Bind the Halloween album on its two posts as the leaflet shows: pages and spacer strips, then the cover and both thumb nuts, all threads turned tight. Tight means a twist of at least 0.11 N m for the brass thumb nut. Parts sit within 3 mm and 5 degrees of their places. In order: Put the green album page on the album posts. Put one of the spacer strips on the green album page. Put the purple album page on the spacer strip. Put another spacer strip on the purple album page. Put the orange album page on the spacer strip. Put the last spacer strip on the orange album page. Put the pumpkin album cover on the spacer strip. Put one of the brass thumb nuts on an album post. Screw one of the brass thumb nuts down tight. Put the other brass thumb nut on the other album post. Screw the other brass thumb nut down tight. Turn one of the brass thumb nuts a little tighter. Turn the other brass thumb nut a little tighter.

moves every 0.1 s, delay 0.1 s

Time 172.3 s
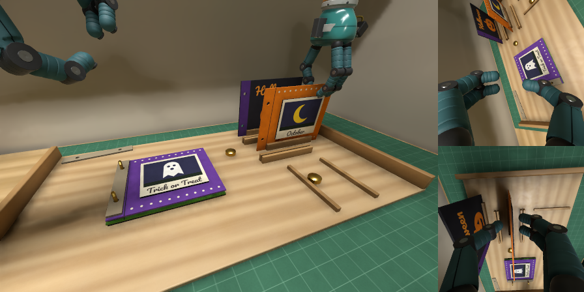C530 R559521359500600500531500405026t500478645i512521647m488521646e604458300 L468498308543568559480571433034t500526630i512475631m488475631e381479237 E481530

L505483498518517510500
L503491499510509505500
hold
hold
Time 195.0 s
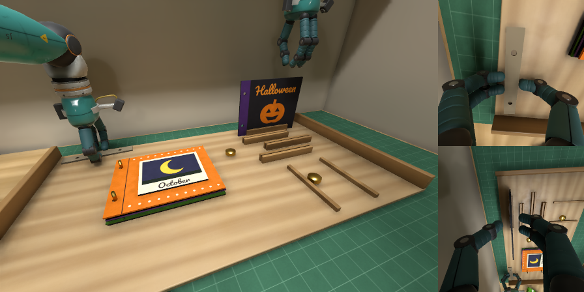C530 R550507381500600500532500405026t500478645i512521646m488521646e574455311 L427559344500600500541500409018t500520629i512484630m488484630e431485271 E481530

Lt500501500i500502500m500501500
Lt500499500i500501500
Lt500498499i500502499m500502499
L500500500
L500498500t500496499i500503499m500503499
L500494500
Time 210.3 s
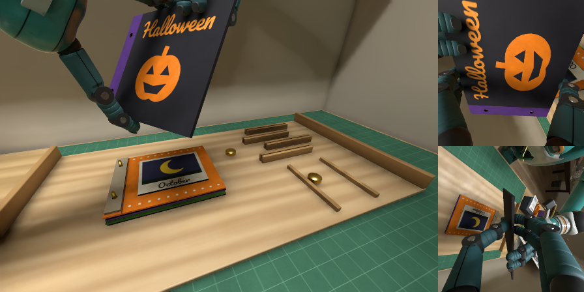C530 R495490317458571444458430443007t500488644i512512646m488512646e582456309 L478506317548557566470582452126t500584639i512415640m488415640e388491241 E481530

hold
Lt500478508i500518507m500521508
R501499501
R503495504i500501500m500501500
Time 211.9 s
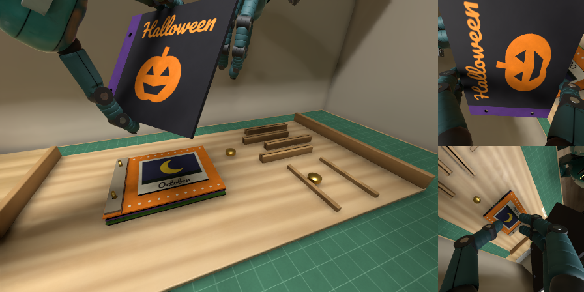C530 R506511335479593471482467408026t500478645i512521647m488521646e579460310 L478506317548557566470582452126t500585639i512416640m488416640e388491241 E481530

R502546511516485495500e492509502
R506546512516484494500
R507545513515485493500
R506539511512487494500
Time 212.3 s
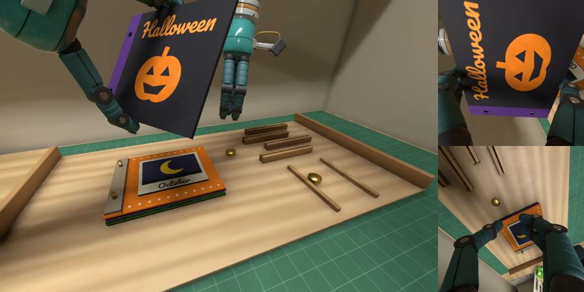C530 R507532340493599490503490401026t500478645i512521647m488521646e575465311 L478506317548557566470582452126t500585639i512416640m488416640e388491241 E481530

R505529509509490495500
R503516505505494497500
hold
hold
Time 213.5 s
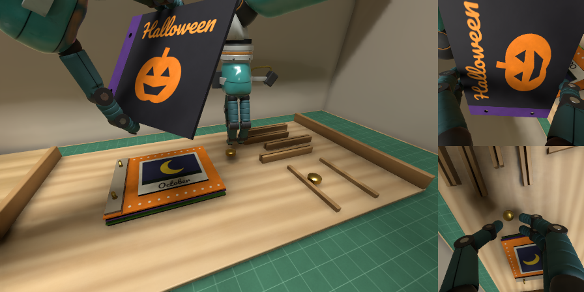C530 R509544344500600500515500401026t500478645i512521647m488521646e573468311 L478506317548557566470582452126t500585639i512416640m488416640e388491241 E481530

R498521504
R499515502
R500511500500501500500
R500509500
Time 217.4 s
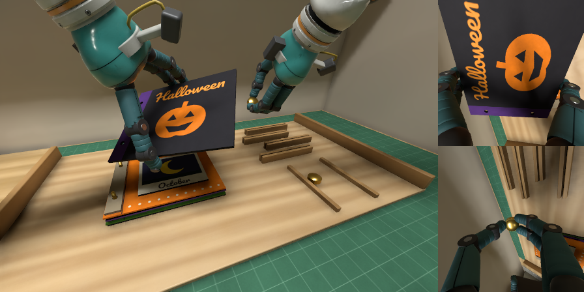C530 R523523349466571562502566425014t500484645i512514646m488516646e611461295 L481528320527589536498538408126t500585639i512416640m488416640e405492257 E481530

R503495501 L504524505482485505500
R502499501502501501500 L504524505483484505500
R500500500 L504524505484484506500
L504523504486484507500
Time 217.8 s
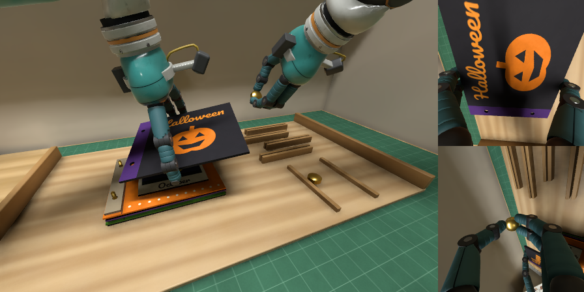C530 R523521350465567566499570428014t500484645i512514646m488516646e613462293 L482539322514598515519513403126t500585639i512416640m488416640e418491264 E481530

L504519504488486506500
R500500500 L502515503491490505500
L501508501495495503500
L500503500499498501500
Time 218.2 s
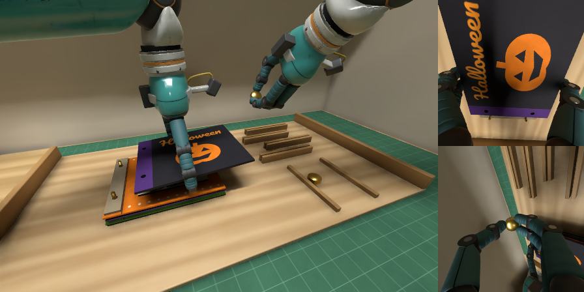C530 R523521350465567565499570428014t500484645i512514646m488516646e613462293 L483546323505600502534501406126t500585639i512416640m488416640e428491268 E481530

hold
hold
hold
hold
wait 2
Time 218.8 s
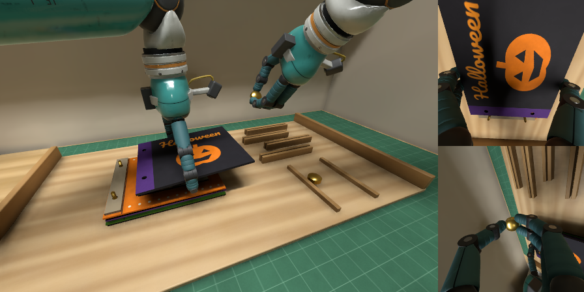C530 R523521350465567565499570428014t500484645i512514646m488516646e613462293 L483546323505600503534501406126t500585639i512416640m488416640e428491268 E481530

hold
L491500497
L481501494500501501500e484505493
L476502493
L477502494500500501500
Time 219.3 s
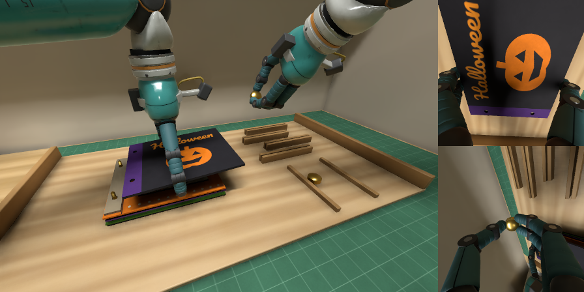C530 R523521350465567565499570428014t500484645i512514646m488516646e613462293 L476547321504600503533502406126t500585639i512416640m488416640e422493265 E481530

L484504496
L491505497
L497504499
hold
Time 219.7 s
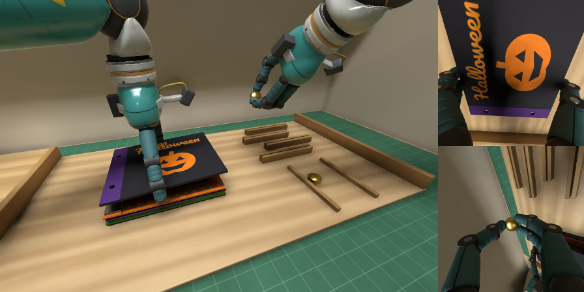C530 R523521350465567565499570428014t500484645i512514646m488516646e613462293 L471548320503600503533502406126t500585639i512416640m488416640e418494264 E481530

L500500500
Rt500517493i500487494m500483493
hold
L500501500
L500503500
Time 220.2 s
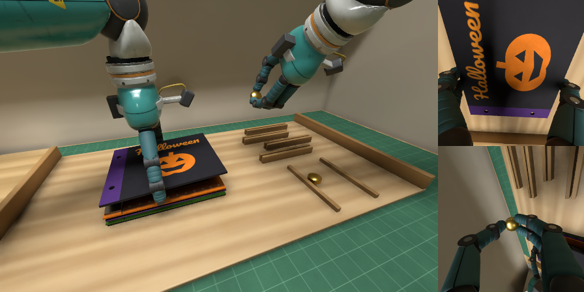C530 R523521350465567565499570428014t500483645i512513646m488516646e613462293 L471548320503600503534502406126t500585639i512416640m488416640e418494264 E481530

L500504500
L500504500
L500504500
L500504500
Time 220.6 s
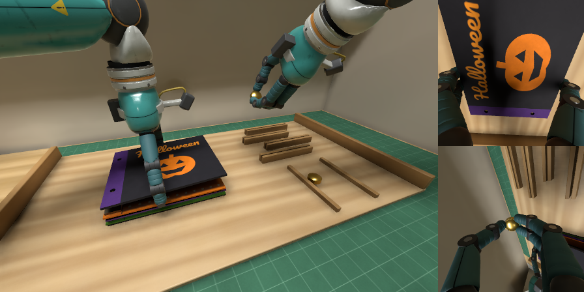C530 R523521350465567565499570428014t500483645i512513645m488516646e613462293 L471550320503600503534502406126t500585639i512416640m488416640e418495263 E481530

Lt500478509m500522508
hold
L500500500
hold
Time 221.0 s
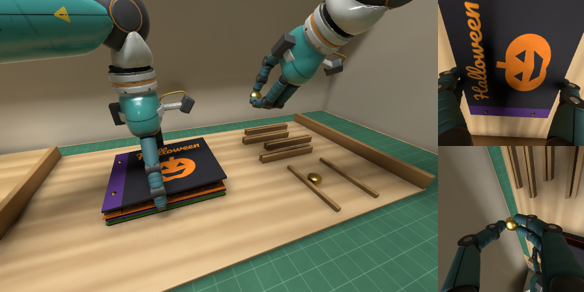C530 R523521350465567565499570428014t500483645i512513645m488516646e613462293 L471551320503600503534502406126t500586639i512416640m488417640e419495263 E481530

hold
L500503499499501502500
L500506499499501504500
hold
L500501500
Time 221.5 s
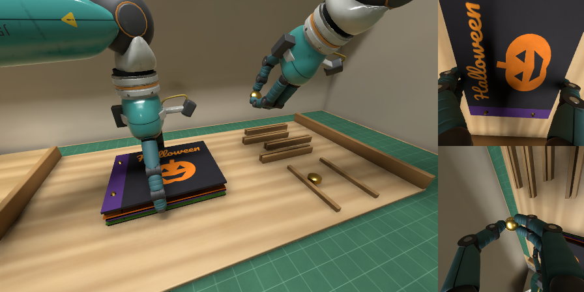C530 R523521350465567565499570428014t500483645i512513645m488516646e613462293 L471553319499600502532502405126t500586639i512416640m488417640e420495264 E481530

Rt500518492i500489496m500485494
hold
Lt500483508i500511505m500516507
Lt500494503i500504502m500505503
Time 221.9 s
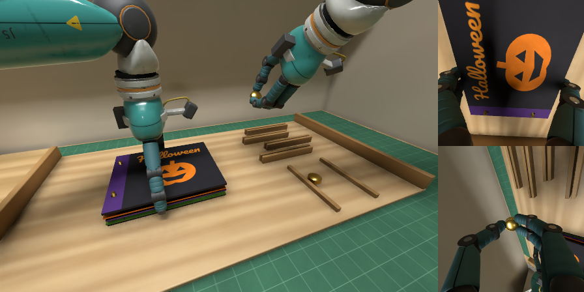C530 R523521350465567565499570428014t500483645i512513646m488516646e613462293 L471553319499600502533502406126t500586639i512416640m488417640e420495264 E481530

Lt500501499i500499499m500499499
Lt500502498i500498498m500498498
Lt500503498i500497498m500497498
Lt500504497i500496497m500496497
Lt500505497i500494497m500494496
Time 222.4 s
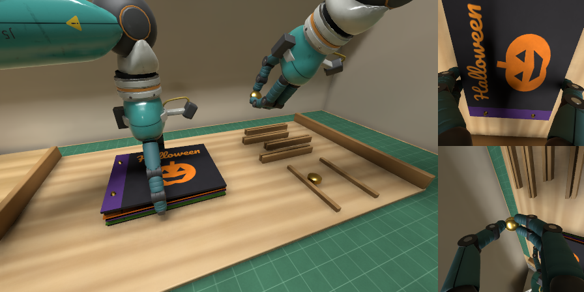C530 R523521350465567565499570428014t500483645i512513646m488516646e613462293 L471553319499600502533502406126t500589636i512413638m488413638e420495264 E481530

Lt500504497i500495497
Lm500496498
hold
L500498500i500499499m500499499
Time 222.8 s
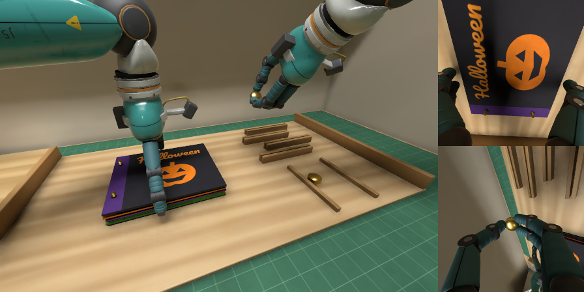C530 R523521350465567565499570428014t500483645i512513646m488516646e613462293 L471553319499600502533502406126t500594633i512408635m488407635e420495264 E481530

L500486500
L500472500
L500466500
L500469500
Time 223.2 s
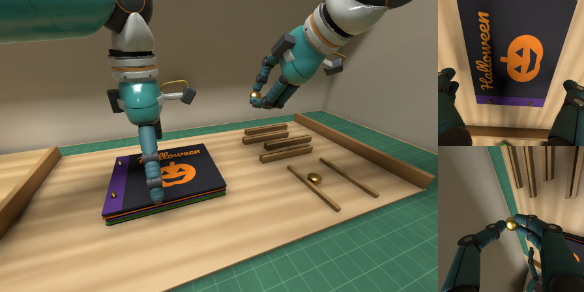C530 R523521350465567566499570428014t500483645i512513646m488516646e613461293 L471543319500600503533503406126t500594633i512407634m488407634e419490265 E481530

L500480500
Le502500501
hold
hold
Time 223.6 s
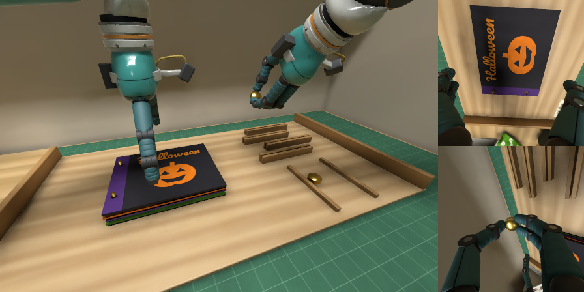C530 R523521350465567565499570428014t500483645i512513646m488516646e613462293 L471538319499600502533502406126t500594633i512407634m488407634e419488266 E481530

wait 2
Lt500498502i500502502m500502502
Lt500492506i500508506m500508506
Lt500486510i500515510m500515510
Lt500484510i500516510m500516510
Li500512507m500512507
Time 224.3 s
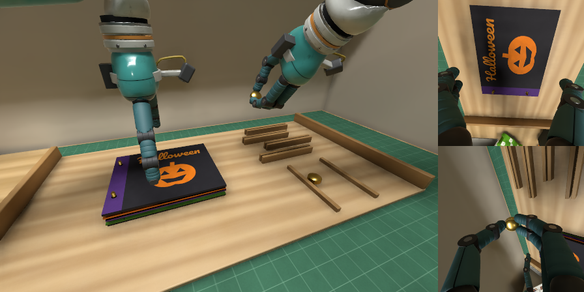C530 R523521350465567565499570428014t500483645i512513646m488516646e613462293 L471538319499600502533502406126t500584640i512417641m488417641e419488266 E481530

hold
hold
Lt500499501
L499499500t500496500i500505500m500505500
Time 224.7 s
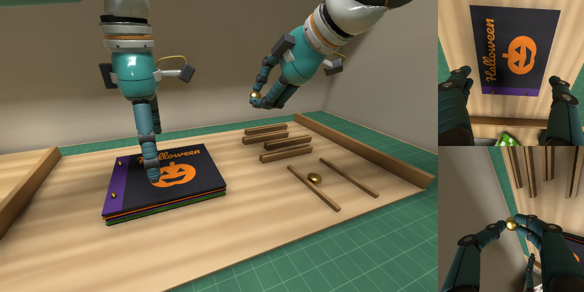C530 R523521350465567565499570428014t500483645i512513646m488516646e613462293 L471538319499600502533502406126t500575645i512426646m488426646e419488266 E481530

L496497499503500499500t500488500i500513500m500513500
L492495497507500499500t500488500i500512500m500513500
L487493494511500499500t500490500i500512500m500512500
L484490493514500498500t500493500i500512500m500512500
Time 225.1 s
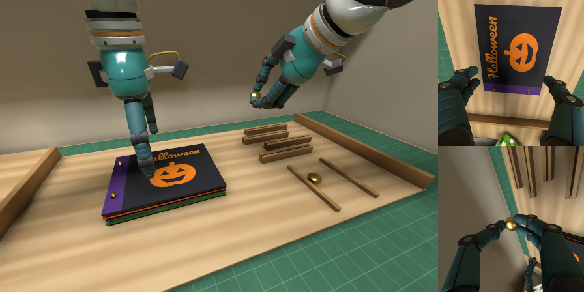C530 R523521350465567565499570428014t500483645i512513646m488516646e613462293 L468536318501599512533511406105t500562646i512440647m488440647e412489262 E481530

L483490493515500497500t500494500i500512500m500512500
L483490493515500498500t500495500i500512500m500512500
L484490493514500498500t500494500i500512500m500512500
L484490493514500498500t500492500i500512500m500512500
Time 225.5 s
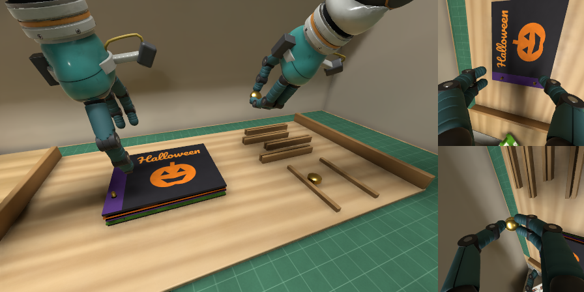C530 R523521350465567565499570428014t500483645i512513646m488516646e613462293 L461531316504594535533531411083t500555646i512454647m488455647e398490253 E481530

L484491493514500498500t500491500i500512500m500512500
L484490494514500498500t500490500i500512500m500512500
L484490494514500497500t500491500i500511500m500511500
L483491493515500497500t500491500i500505500m500505500
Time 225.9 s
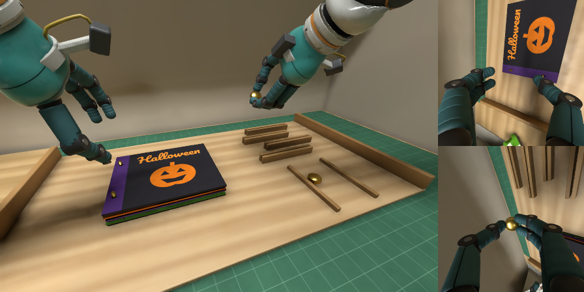C530 R523521350465567565499570428014t500483645i512513646m488516646e613462293 L454526314508584554535549420058t500544646i512468647m488469647e388491241 E481530

L483491493515500498500t500489500i500505500m500504500
L485491494514500498500t500488500
L487492495512500498500t500498500m500503500
L490494496510500499500t500492498i500508498m500509498
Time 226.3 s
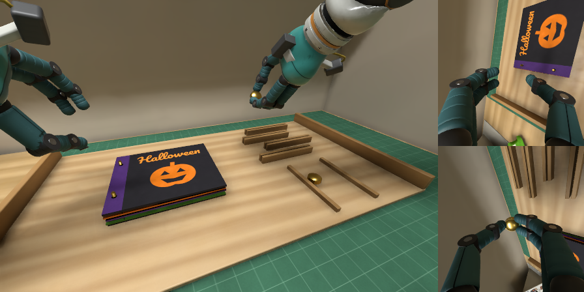C530 R523521350465567565499570428014t500483645i512513646m488516646e613462293 L447522311510570570537563432043t500533646i512473647m488472647e380492228 E481530

L495497498t500497499i500501500m500501500
L498499499t500490498i500505499m500505499
Lt500498501i500496501m500496501
Lt500500501
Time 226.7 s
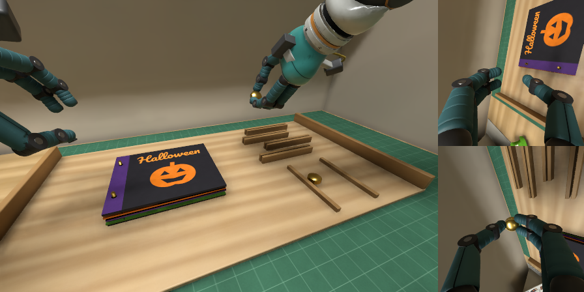C530 R523521350465567565499570428014t500483645i512513646m488516646e613462293 L445521311510567573537566435032t500526645i512477646m488477646e379493225 E481530

R499499499500498499500 L502501500500499499500
R496497496502492492500e495492503 L511504502501491496500e513519512
R493495494504486485500e491488506 L520506503501483493500e526531524
R490494492505483483500e489489507 L525507504502479492500
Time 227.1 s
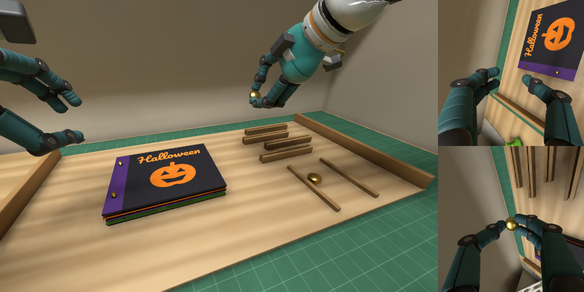C530 R522520348466569563516571431014t500483645i512513646m488516646e611459295 L450523311505566575549564441037t500528646i512473647m488473647e384500230 E481530

R490494491505482483500 L525506504503478492500
R490493491505482482500 L527507503503478491500e534512533
R489493491504481482500 L528508503504478491500e524475546
R489493491504480482500 L527508504506477491500e524456552
